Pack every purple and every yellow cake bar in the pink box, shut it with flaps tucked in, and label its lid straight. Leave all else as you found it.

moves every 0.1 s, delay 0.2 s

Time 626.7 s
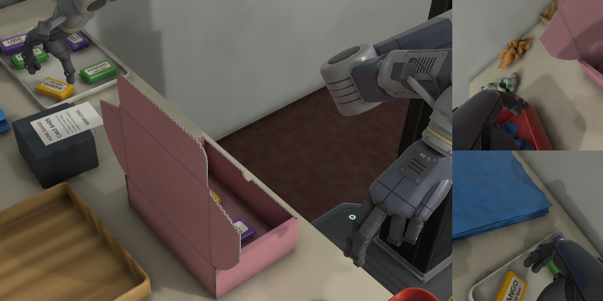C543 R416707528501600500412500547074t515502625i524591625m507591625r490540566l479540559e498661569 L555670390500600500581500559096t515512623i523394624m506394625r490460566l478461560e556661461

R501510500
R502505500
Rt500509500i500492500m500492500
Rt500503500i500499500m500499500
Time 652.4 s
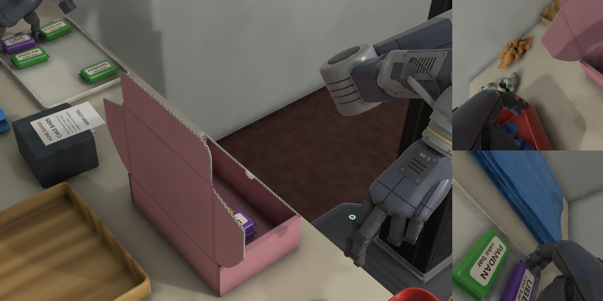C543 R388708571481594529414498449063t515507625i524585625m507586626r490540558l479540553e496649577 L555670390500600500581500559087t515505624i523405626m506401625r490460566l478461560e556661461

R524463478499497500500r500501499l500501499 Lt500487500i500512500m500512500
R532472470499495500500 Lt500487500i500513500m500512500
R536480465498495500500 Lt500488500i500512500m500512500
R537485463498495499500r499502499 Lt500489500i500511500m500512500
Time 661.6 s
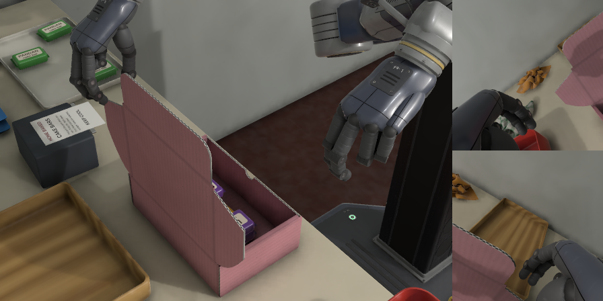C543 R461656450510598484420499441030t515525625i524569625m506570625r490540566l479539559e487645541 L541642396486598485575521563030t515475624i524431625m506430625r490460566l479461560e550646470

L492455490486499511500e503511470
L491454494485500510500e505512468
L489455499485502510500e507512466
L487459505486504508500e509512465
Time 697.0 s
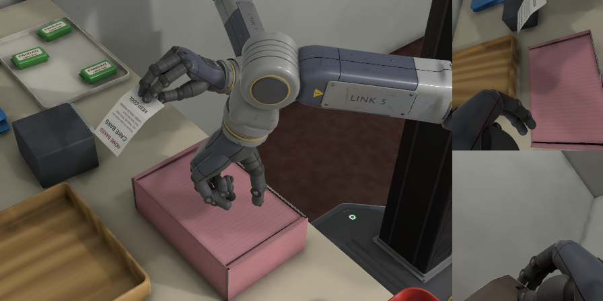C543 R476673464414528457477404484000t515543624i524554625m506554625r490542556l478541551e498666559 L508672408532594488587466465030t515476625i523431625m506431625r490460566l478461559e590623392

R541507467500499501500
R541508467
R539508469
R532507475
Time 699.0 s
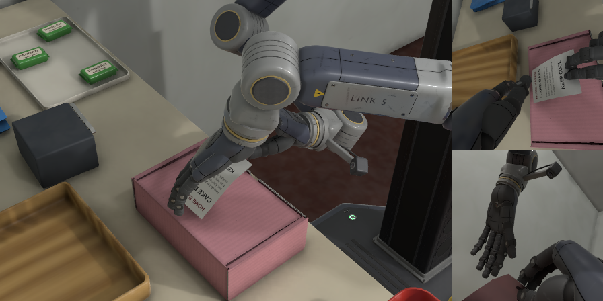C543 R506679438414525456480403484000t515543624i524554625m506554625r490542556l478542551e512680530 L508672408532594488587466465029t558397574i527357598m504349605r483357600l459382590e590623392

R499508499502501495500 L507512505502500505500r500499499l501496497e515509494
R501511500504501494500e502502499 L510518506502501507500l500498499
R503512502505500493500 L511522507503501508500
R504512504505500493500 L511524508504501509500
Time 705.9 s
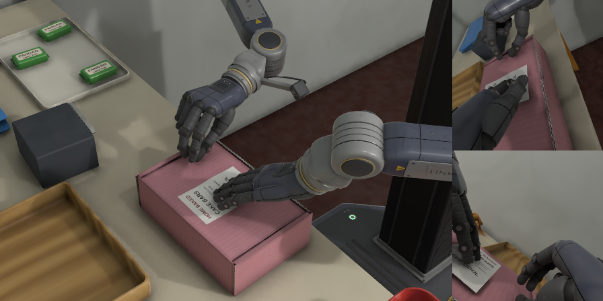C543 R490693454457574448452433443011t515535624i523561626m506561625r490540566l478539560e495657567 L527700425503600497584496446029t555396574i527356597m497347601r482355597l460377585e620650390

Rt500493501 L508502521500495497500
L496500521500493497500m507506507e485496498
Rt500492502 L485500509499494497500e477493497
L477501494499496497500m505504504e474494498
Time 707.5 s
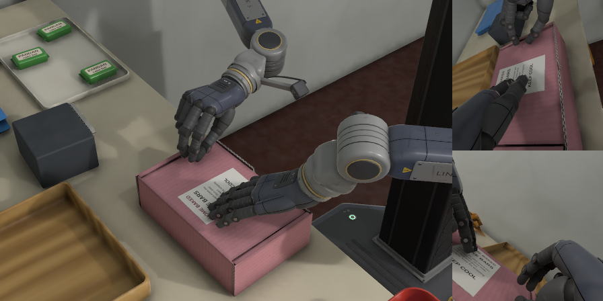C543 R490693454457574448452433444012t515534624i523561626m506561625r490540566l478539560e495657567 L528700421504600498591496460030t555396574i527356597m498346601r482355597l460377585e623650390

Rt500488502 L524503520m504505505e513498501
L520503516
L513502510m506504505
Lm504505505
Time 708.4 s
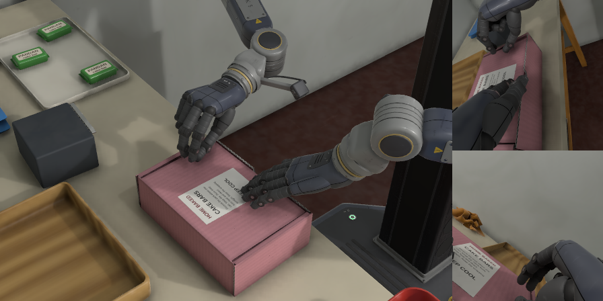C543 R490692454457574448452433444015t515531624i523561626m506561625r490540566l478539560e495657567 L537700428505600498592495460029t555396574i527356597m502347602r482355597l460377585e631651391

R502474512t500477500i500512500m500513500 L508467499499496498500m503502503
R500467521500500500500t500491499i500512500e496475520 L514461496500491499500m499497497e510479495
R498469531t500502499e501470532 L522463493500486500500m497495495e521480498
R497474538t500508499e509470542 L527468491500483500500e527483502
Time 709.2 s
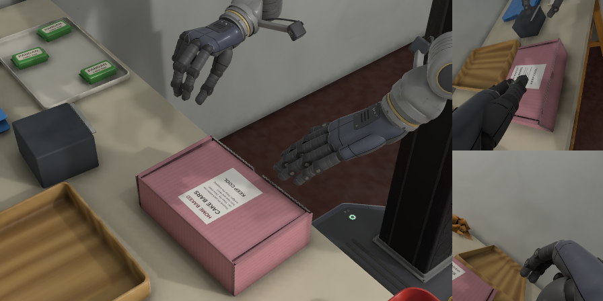C543 R489672476457574448452433443040t515518625i523574626m506574626r490540566l478539560e501637591 L552674423506600499600494492029t555396574i527356597m504347602r482355597l460377585e645637391

R499494510 L509492497501494500500
hold
hold
hold
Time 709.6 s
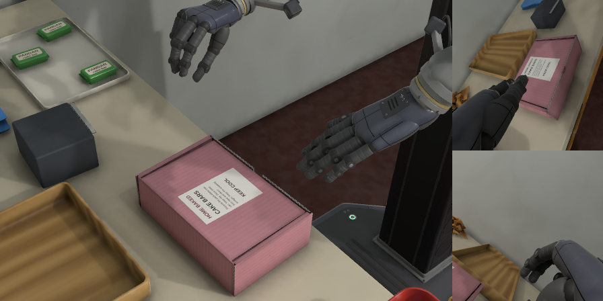C543 R488669481458574448452433443040t515519625i523574626m506574626r490540566l478539560e506632598 L556669421506600501600494503029t555396574i527356597m504347602r482355597l460377585e650635392

hold
R501500501
hold
hold
hold
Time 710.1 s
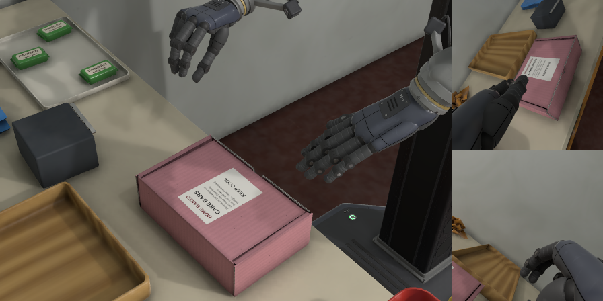C543 R488670481458574448452433443040t515519625i523574626m506574626r490540566l478539560e506632598 L556670421506600501600494502029t555396574i527356597m504347602r482355597l460377585e650635392

hold
hold
hold
hold
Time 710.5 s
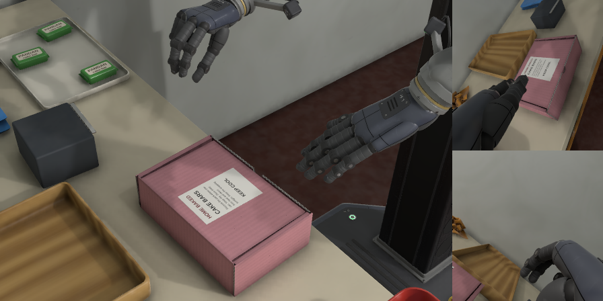C543 R488670481458574448452433443040t515519625i523574626m506574626r490540566l478539560e506632597 L556670421506600501600494502029t555396574i527356597m504347602r482355597l460377585e650635392

hold
hold
hold
hold
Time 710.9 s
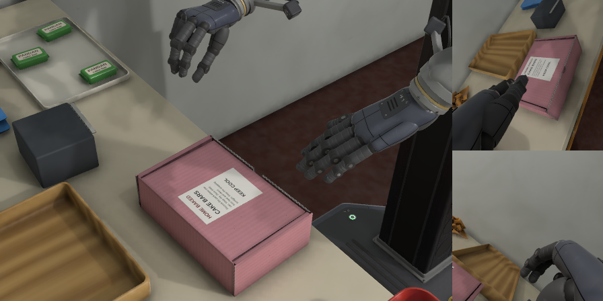C543 R488670481458574448452433443040t515519625i523574626m506574626r490540566l478539560e506632597 L556670421506600501600494502029t555396574i527356597m504347602r482355597l460377585e650635392

done
